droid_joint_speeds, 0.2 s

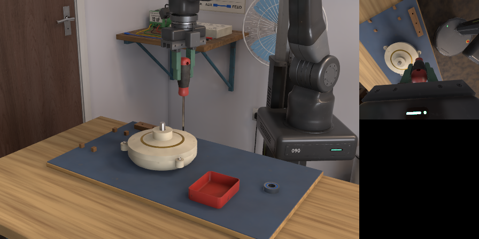R joints 54 27 76 0 78 -90, 296 -435 219, 0 0 -100, -59 81 0, 31. Torso joints 430. Camera 1434 -517 529, -93 6 -36, 6 100 1

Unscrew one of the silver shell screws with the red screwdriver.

[0.00, -0.01, -0.07, 0.01, 0.08, -1.11, 0.80, 0.000]
